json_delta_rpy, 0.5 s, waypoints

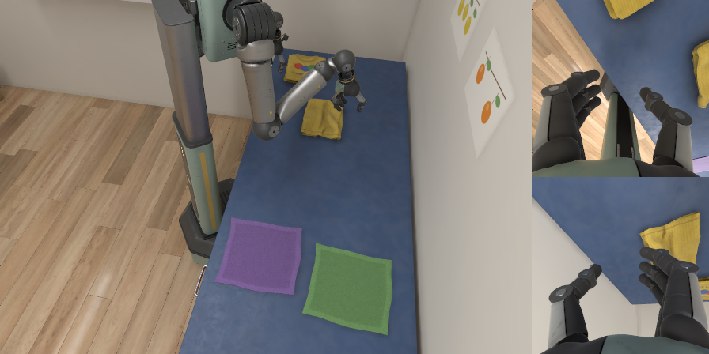R 461 -267 1044, 29 0 -96, -52 84 -16, 55, tips 0 -37 145, 23 36 146, 0 36 147, -23 36 147. L 366 234 936, 1 0 -100, 36 -93 1, 58, tips 0 39 145, 23 -38 147, 0 -37 147, -23 -37 147. Base. Camera -343 -1246 2071, 26 58 -77, 91 -41 0

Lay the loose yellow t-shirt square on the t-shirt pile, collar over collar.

{"right": {"position": {"x": 0.3, "y": 0.5, "z": 0.0}, "thumb": {"thumb_x": 0.0, "thumb_y": -0.1, "thumb_z": 0.0}, "index": {"index_x": 0.0, "index_y": 0.3, "index_z": 0.0}, "middle": {"middle_x": 0.0, "middle_y": 0.3, "middle_z": 0.0}, "ring": {"ring_x": 0.0, "ring_y": 0.3, "ring_z": 0.0}}, "left": {"position": {"x": -0.1, "y": 0.7, "z": -0.6}, "rotation": {"roll": -0.1, "pitch": 0.0, "yaw": 0.1}, "thumb": {"thumb_x": 0.0, "thumb_y": -0.2, "thumb_z": 0.0}, "index": {"index_x": 0.0, "index_y": -0.4, "index_z": 0.0}, "middle": {"middle_x": 0.0, "middle_y": -0.4, "middle_z": 0.0}, "ring": {"ring_x": 0.0, "ring_y": -0.9, "ring_z": 0.0}}, "base": {"forward": 1.7, "left": -30.4, "turn_left": 4.9}}
